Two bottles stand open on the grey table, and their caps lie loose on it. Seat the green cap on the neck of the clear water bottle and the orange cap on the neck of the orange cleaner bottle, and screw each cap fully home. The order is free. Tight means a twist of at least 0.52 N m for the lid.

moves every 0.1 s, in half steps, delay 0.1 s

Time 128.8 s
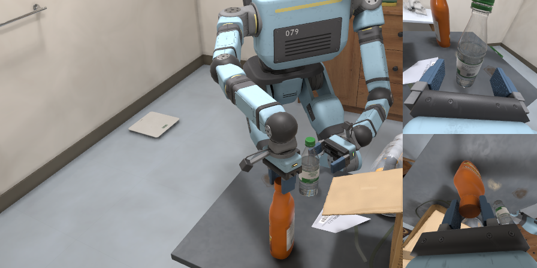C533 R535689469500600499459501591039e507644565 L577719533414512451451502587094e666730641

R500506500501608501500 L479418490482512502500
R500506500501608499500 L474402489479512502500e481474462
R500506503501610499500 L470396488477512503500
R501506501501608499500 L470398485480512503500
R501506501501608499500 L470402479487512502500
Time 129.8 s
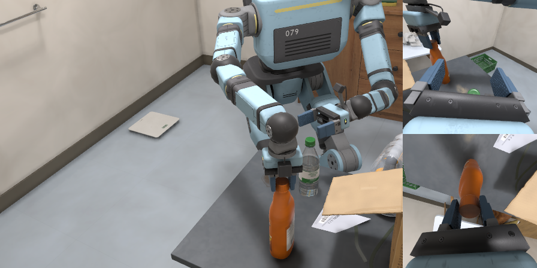C533 R535689469499600499599501490039e507645565 L564679521407509463464511593094e659710617

R503506500500608497500 L500522483521492496500
R503506500500606497500
R503506500500598497500
R503506500499582499500
R503506500499546499500
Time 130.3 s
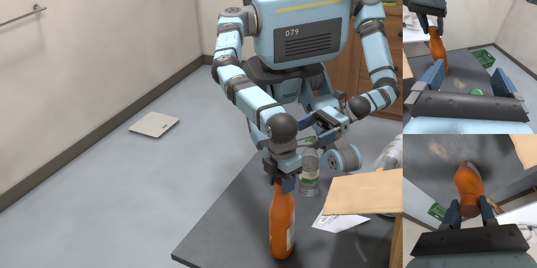C533 R535689469499600500547500412039e507645565 L563682519409517461460500592094e659707615

R503506500499514499500
hold
hold
R501498499
R501490501500498497500
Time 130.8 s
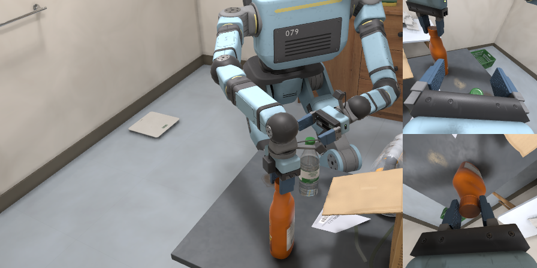C533 R535689469499600500535500406039e507645565 L563682519410517461460500592094e659707615

R503476511500488497500
R503460528499476499500
R503446548500458500500
R506440562500442500500
R509442565500434500500
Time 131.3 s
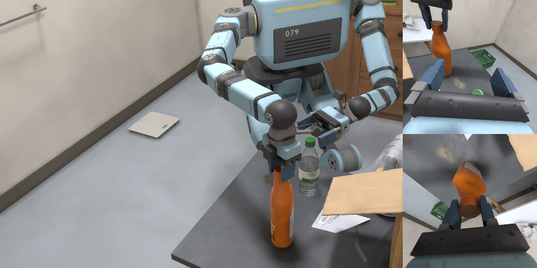C533 R536682476500600500557500418039e496644566 L563682518409517461460500592094e659707615

R509446565500432500500
R511448564501432499500
R511450561503430500500
R511452555500430500500
R510454549500430500500
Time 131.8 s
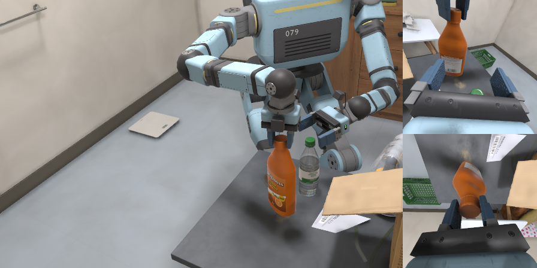C533 R539670493500600500595500470039e480640572 L563683518409517461460500592094e659707615

R512456545500430500500
R512460542500430500500
R512464537500430500500
R510466532501430499500
R512466528500432500500
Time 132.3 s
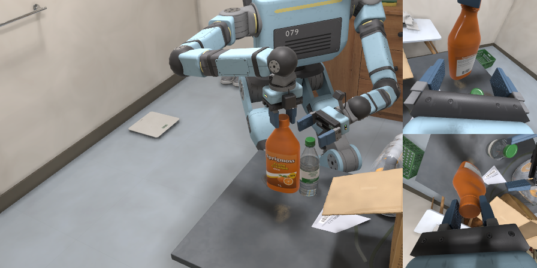C533 R542661505500600500593500537039e474637575 L563683518409517461460500592094e659707615

R513468524500432500500
R513472521500432500500
R512476517500434500500
R510478513500440500500
R510480510500450500500e501480501
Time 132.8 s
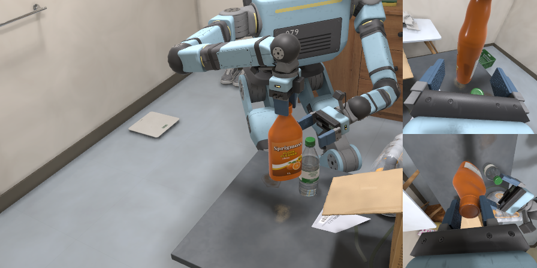C533 R545655510500600500552500586039e473635575 L563683518410517461460500592094e659707615

R507486507500472500500e501476501
hold
hold
hold
hold
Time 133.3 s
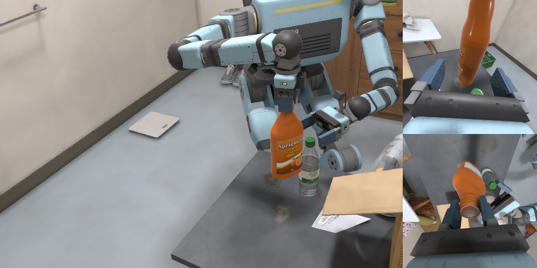C533 R546654511500600500536500593039e473632575 L563683518410517461460500592094e659707615

hold
R500490503
hold
hold
hold
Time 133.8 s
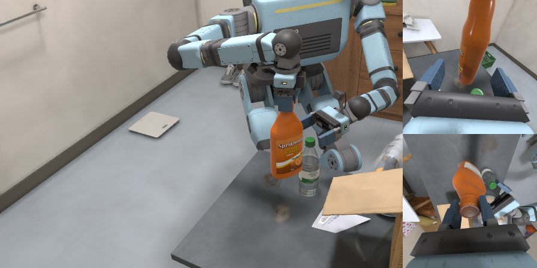C533 R546653511500600500536500593039e473632575 L563683518410517461460500592094e659707614

L480498495
L459498485
L450498479e450476488
L450500479
L453500482
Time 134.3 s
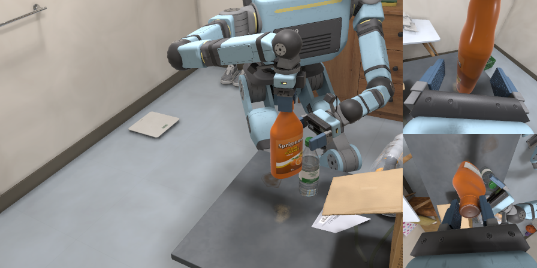C533 R546653511500600500536500593039e473632575 L555682515409516461460500592094e653703612

L456498485e470470482
L463498486e484466482
L474498489
L489498494
L497498500
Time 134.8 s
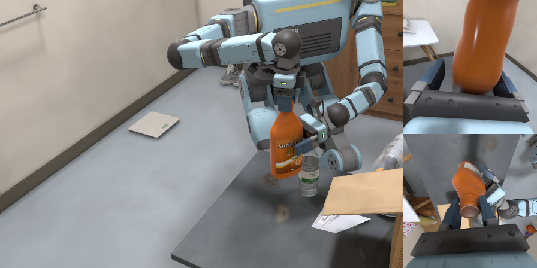C533 R546653511500600500536500593039e473632575 L544683511409517461460500592094e644695608

hold
L501500501501500499460
L500500503501500499460
L500498503500500500460
L501498501499500501460
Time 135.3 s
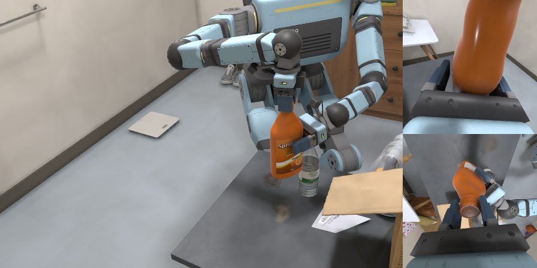C533 R546653511500600500536500593039e473632575 L544683511410517461460500592065e644695608

L500498500500500500460
L500498500500500500490
L501498501500500500490
L501498501500498500490
hold
